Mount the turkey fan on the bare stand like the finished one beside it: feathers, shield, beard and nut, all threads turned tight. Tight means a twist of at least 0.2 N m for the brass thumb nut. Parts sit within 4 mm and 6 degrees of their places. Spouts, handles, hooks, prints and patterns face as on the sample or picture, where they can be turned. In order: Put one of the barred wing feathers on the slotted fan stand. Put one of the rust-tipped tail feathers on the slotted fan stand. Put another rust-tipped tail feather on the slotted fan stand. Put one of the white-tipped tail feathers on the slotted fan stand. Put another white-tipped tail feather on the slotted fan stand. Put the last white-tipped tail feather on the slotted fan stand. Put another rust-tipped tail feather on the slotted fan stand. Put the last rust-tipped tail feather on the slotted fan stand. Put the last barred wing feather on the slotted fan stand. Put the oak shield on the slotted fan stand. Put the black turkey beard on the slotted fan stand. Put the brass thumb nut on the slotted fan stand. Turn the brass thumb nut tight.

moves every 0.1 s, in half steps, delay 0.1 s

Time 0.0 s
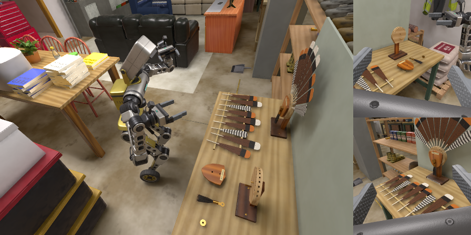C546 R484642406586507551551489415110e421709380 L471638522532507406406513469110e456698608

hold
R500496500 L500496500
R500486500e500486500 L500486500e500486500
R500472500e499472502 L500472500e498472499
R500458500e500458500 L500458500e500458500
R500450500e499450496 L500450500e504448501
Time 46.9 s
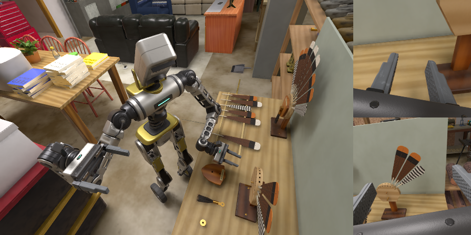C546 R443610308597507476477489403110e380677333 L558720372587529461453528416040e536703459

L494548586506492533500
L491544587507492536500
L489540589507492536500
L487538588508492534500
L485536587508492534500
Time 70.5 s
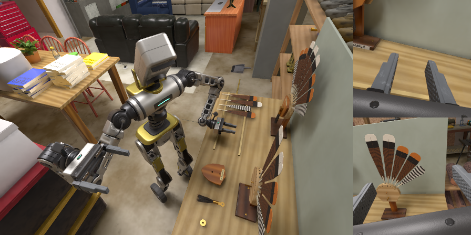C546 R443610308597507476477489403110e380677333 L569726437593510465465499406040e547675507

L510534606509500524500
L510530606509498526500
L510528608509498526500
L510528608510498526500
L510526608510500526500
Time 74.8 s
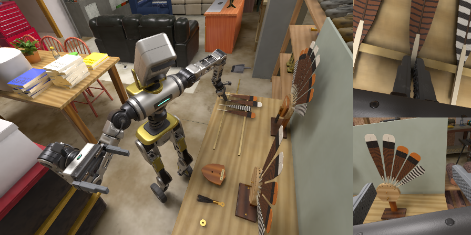C546 R443610308597507476477489403110e380677333 L577754539543589485467500406006e549640516

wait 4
L499498502
hold
hold
hold
L500490500
L501478498
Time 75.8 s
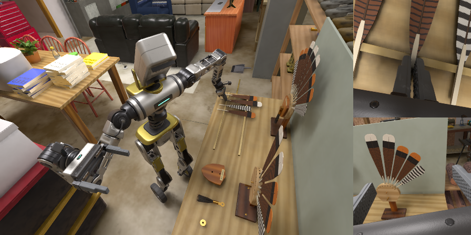C546 R443610308597507476477489403110e380677333 L577754539543589485467500405006e549640516

L500468487497500495500
L498466472495498490500
L498474447491498482500
L500482422486498472500
L500486408485496468500
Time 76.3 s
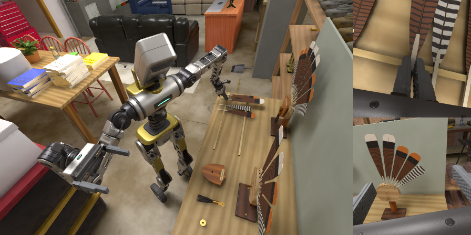C546 R443610308597507476477489403110e380677333 L577746528555581480469498405006e549633515

L499488403483496467500
L497486398483498467500
L496482394484498465500
L497480392484498465500
L497478392483498467500
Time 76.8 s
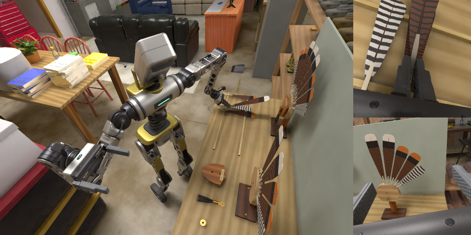C546 R443610308597507476477489403110e380677333 L576742503576559472470493405006e549637516

L495474391485496468500
L495472391485496468500
L494470393484498470500
L494468395486498472500
L494466395488498473500
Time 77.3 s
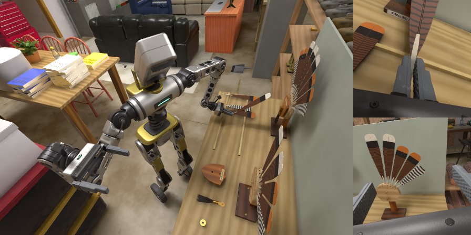C546 R443610308597507476477489403110e380677333 L574734473590530468471488405006e549652515

L494464395488498473500
L494462395487500475500
L493462397488500477500
L490460398488498477500
L490458398488498477500e500566448
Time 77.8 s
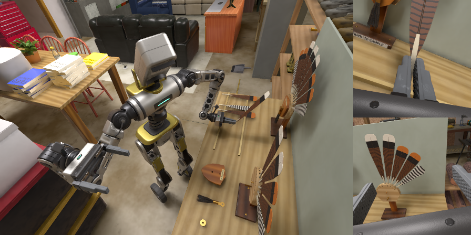C546 R443610308597507476477489403110e380677333 L571724445595505468470484406006e547670509

L492456399490498480500
L492454399492500481500
L492454401491500482500e486556445
L492452401493500483500e477558447
L491450403492498485500e477556440
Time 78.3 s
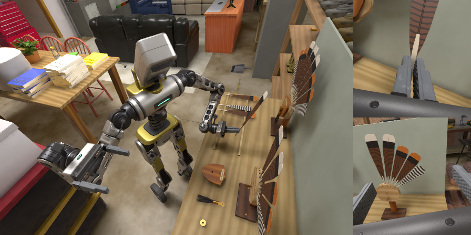C546 R443610308597507476477489403110e380677333 L569711417594484471468481407006e546688493

L490450405492500485500e484544430
L490448405494500486500
L492448405494500486500
L492446405494500487500
L492446405495500490500
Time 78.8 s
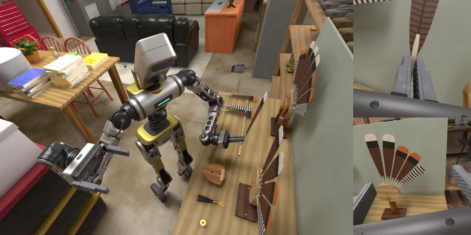C546 R443610308597507476477489403110e380677333 L566697390592469474467479408006e541699473

L492444407497500491500
L492442407497500491500
L492442407496500492500e494486408
L491442409496500492500
L493440410496500492500
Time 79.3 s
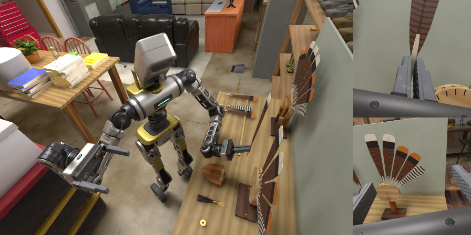C546 R443610308597507476477489403110e380677333 L564681365589460476466478409006e539699448

L494440412497500495500
L496446419499502497500
L501456431499502497500
L511476451
L519494468
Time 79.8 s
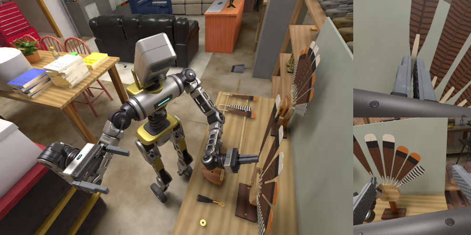C546 R443610308597507476477489403110e380677333 L563667343587456478465477409006e534692426

L518508483
L514514490
L506518494
L501518496
L499516497
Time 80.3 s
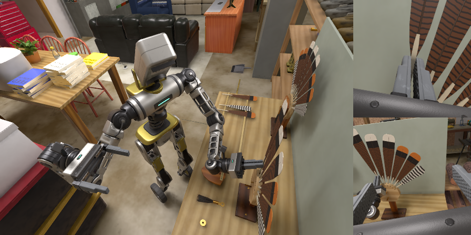C546 R443610308597507476477489403110e380677333 L566670339587456477465478409006e532690422

L499512497
L499508497
hold
hold
L501504498
L501502498
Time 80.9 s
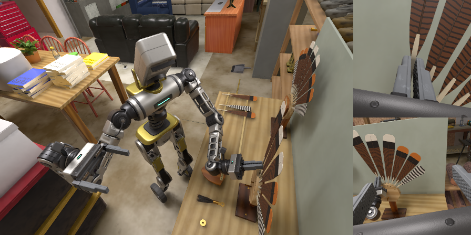C546 R443610308597507476477489403110e380677333 L566671339587455478465477409006e531690422

L503498499
L504496499500500500500
L504498499
L503504499
L501508498
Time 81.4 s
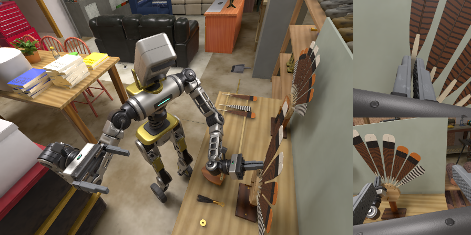C546 R443610308597507476477489403110e380677333 L567670338587456477465477409006e531690422

L499508497
hold
hold
hold
L497504501498498493500
L494508500495498488500
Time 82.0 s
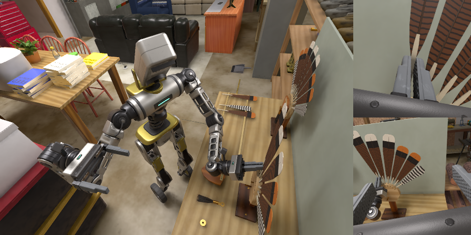C546 R443610308597507476477489403110e380677333 L567672338587456477465477409006e531690422

L496514499497498491500
L497518497
L497526495
L498530493
L498530493
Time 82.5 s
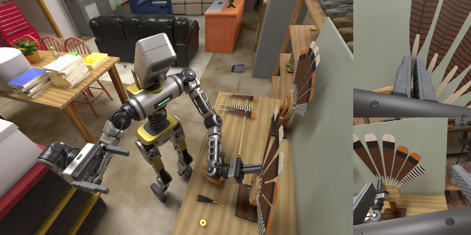C546 R443610308597507476477489403110e380677333 L566675338584450480465477409006e528690419

L498534493503502503510
L498534493505502506507
L497524495503500503500
hold
hold
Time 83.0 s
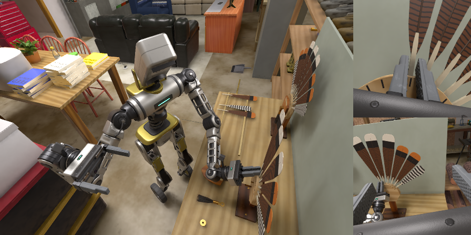C546 R443610308597507476477489403110e380677333 L565680337584450480465478409013e526690418

hold
hold
hold
hold
hold
hold
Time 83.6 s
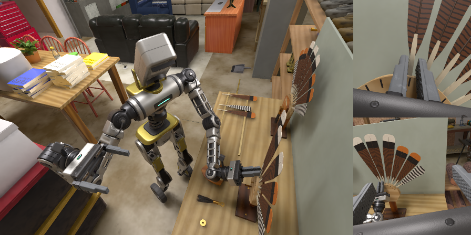C546 R443610308597507476477489403110e380677333 L565680337584451479465478409013e526690418

L487500506
L473500512
L462508526
L463518538501500503527
L477534558502500507500
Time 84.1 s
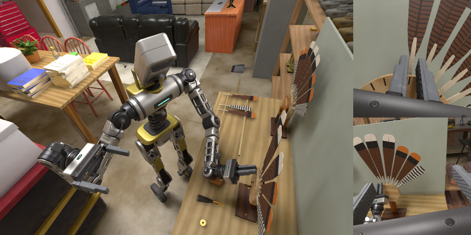C546 R443610308597507476477489403110e380677333 L559681341585451479465478409013e526694423

L494548572505502510500e524532569
L506558582506502513500e527530580
L510562587506500513500e521528584
L510562587506500513500e517524585
L510560587508502515500e516518587
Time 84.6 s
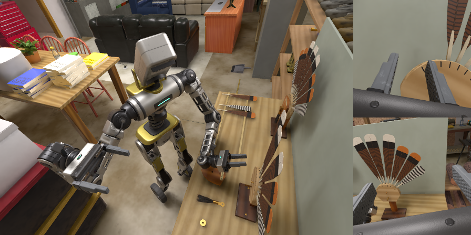C546 R443610308597507477477489403110e380677333 L559695362589462476466479408040e532702445

L509560589507502517500e514512588
L509558591507502517500e512504588
L508556593509500518500
L510554593509500518500
L510552593508502519500
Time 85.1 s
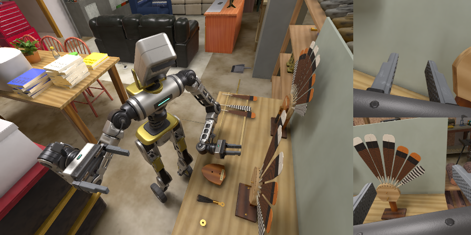C546 R443610308597507476477489403110e380677333 L561710384593477471467481407040e536704465

L508550595510502520500
L507548597510502522500
L507546597510502522500
L507544597512502523500
L506544599513502525500
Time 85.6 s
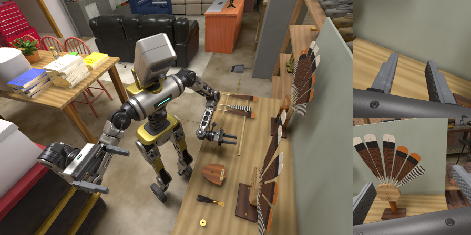C546 R443610308597507476477489403110e380677333 L564723411595499468468484407040e539696490

L506540600512502527500e521432567
L503538602512502527500e523424560
L503534602514502528500
L503532604514502528500
L502530606514504528500
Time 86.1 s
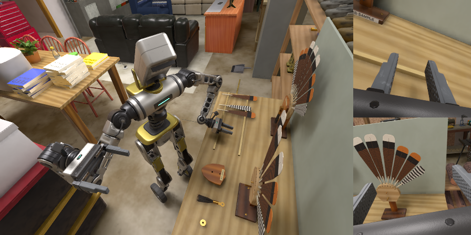C546 R443610308597507476477489403110e380677333 L565735442590529467469488406040e545672510

L500528605516504530500
L500524605517502533500
L500522605517502533500
L498518604517504533500
L498514604517504533500
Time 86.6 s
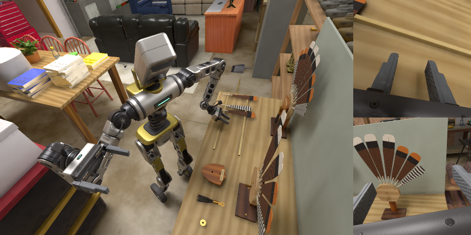C546 R443610308597507476477489403110e380677333 L566741468577556470469493405040e549651515

L497512602517504533500
L496508599517504533500
L494504597517504533500
L494502592515504532500
L495500576513502525500
